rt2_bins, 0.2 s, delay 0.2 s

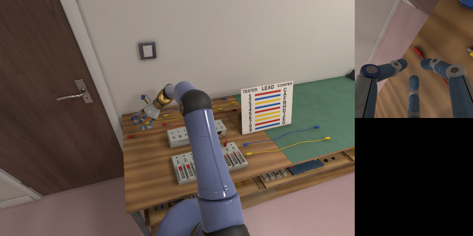R 647 173 892, 1 71 -71, 7 -71 -71, 26, tips 0 -21 147, 19 11 146, -18 11 146. Base. Head -15 44. Camera 20 130 1509, 70 -19 -69, -26 -97 0

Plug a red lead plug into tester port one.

0 129 131 123 128 129 127 208 128 128 128 128 128 128 128 128 128 128 128 128 128 128
